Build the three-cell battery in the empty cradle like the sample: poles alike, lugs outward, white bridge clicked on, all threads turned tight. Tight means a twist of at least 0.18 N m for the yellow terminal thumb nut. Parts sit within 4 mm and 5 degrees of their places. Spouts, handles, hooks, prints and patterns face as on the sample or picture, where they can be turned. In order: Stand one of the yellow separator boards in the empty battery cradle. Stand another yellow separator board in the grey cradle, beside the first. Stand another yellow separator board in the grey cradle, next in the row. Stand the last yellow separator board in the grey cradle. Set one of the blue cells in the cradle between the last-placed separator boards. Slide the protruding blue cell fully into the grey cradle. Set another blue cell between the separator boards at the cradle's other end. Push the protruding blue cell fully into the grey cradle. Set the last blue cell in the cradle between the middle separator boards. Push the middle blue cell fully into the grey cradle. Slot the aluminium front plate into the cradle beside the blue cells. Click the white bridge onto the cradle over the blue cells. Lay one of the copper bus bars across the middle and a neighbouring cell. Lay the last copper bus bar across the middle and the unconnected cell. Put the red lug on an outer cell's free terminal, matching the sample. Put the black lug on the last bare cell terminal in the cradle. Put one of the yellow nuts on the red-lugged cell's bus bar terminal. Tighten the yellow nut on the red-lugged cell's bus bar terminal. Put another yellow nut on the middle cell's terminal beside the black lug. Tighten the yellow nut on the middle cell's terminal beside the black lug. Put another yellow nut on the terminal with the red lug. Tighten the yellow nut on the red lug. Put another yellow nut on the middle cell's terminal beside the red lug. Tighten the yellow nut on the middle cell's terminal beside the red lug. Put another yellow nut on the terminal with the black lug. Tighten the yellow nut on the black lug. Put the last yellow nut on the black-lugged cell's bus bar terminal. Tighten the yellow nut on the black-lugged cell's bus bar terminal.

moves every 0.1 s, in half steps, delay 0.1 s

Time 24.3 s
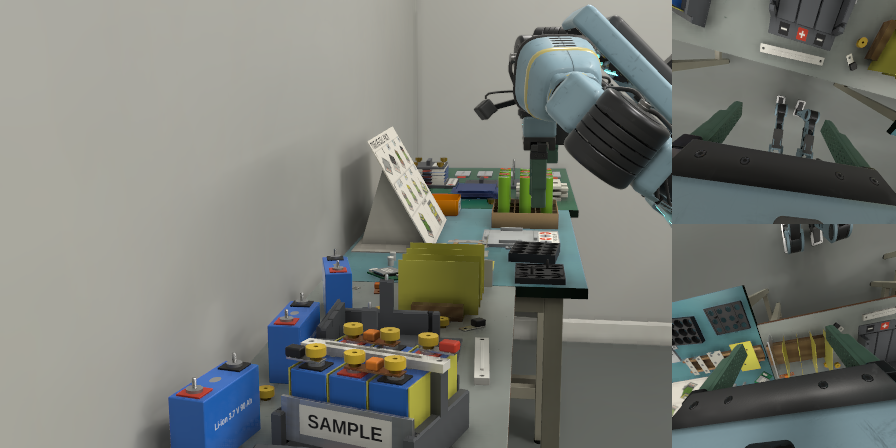C511 R603564705500600500482500402110e640541766 L577570611500600500519500598110e585538537

hold
R500494500e482514500 L500494500e490508505
R502480500e466518497 L502480500e479516512
R500464500e478494496 L500464500e473514516
R500452500500500502500e495466494 L500452498500500502500e478504520
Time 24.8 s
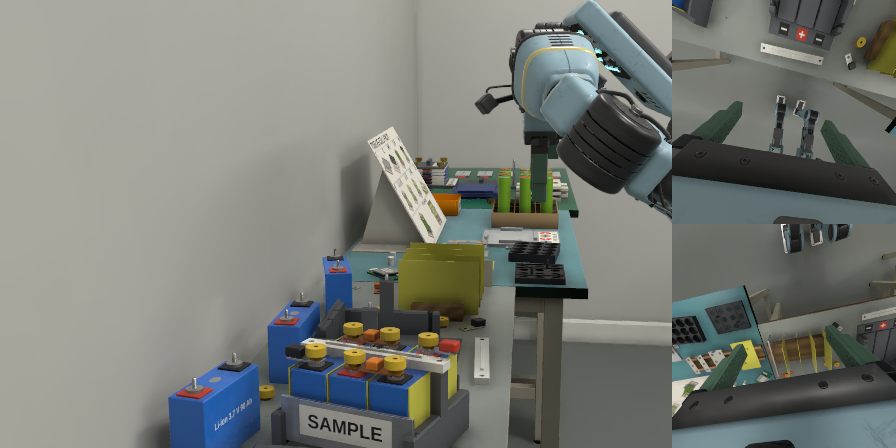C511 R603561705500600500482500402110e636543765 L578567611500600500519500598110e583540538

R502446500e503456494 L500448498e482494522
R502456500e504458496 L500456500e489484515
R498466500e504460498 L498466500e498472504
R496480500500500498500e504470502 L498480500500500498500e502474500
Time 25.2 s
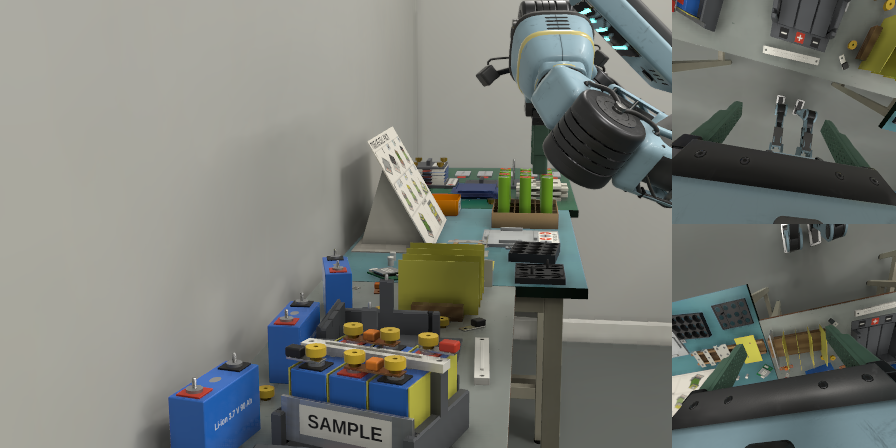C511 R604551705499600500482500402110e636535764 L578556611499600500519500598110e580539542

R498494500 Le502488498
hold
hold
L500498500
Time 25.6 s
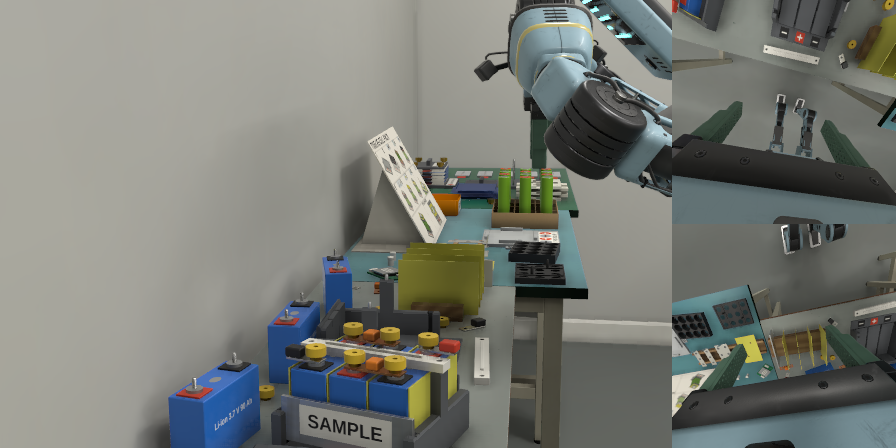C511 R603549705500600500482500402110e637531765 L577555611500600500519500598110e580536542

hold
B501501500
B503504498
B506509496
B510514493
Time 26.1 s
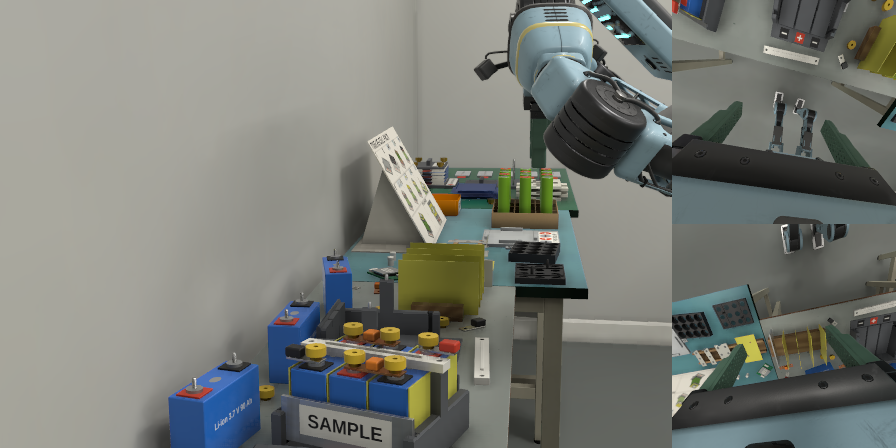C511 R603549705499600500482500402110e636531764 L577555611500600500519500598110e579536541

B514519491
B518523489
B520526487
B523530486
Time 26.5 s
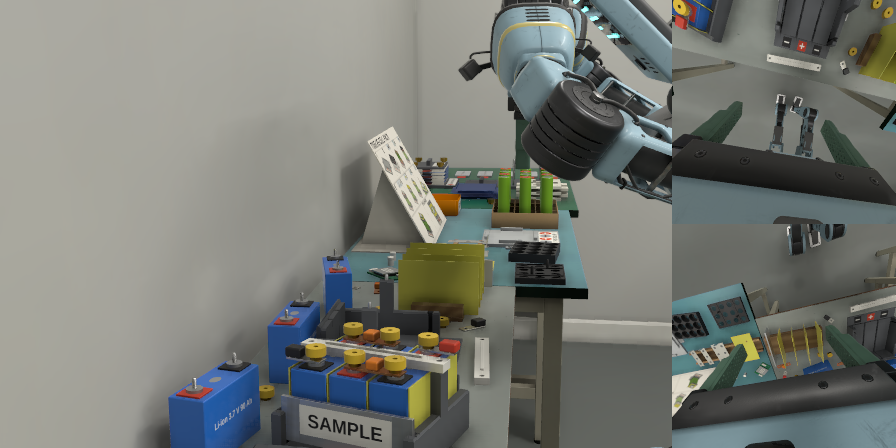C511 R598549700499600500480500402110e633531759 L570555607500600500522500598110e570536538

B525533485
B526535484
B527536482
B528536482
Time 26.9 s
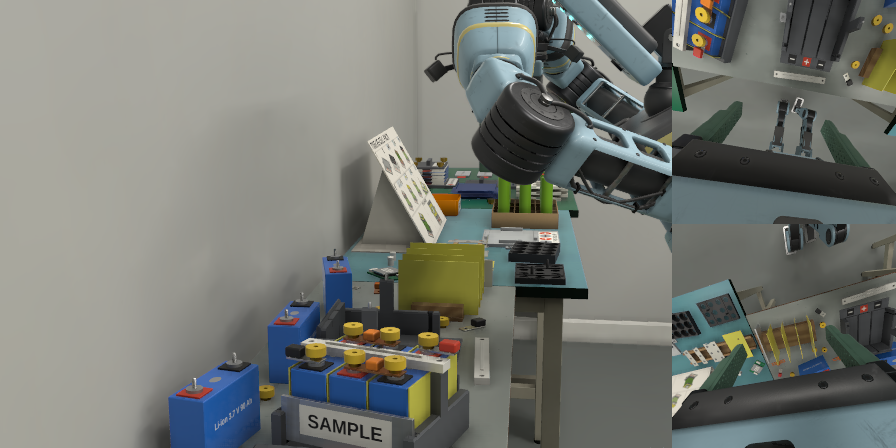C511 R588549692499600500475500403110e626531749 L555555601500600500526500597110e553536531

B529537482
B528536483
B527535483
B525533484
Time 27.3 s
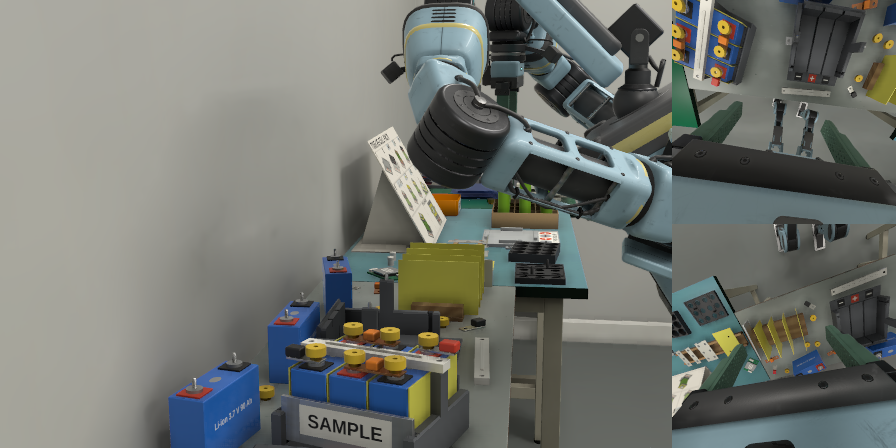C511 R576549684500600500470500405110e617531739 L539555594500600500531500595110e533536525

B523531485
B521528487
B518524488
B515520490
